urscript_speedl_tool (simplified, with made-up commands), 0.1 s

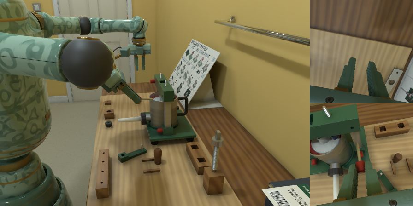R -64 295 728, 65 75 10, 20 -4 -98, 15. L -78 326 1223, 1 100 0, 99 -1 13, 22. Base. Camera 485, 0 39 92, 100 1 0

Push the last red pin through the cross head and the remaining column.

right: speedl(in_tool([0.060, -0.011, 0.039, -0.01, 0.05, 0.08]), a=5)
right: rq_move(255)
left: speedl(in_tool([0.000, 0.000, 0.000, 0.00, 0.00, 0.00]), a=5)
left: rq_move(205)
set_base([0.000, 0.000, 0.00])
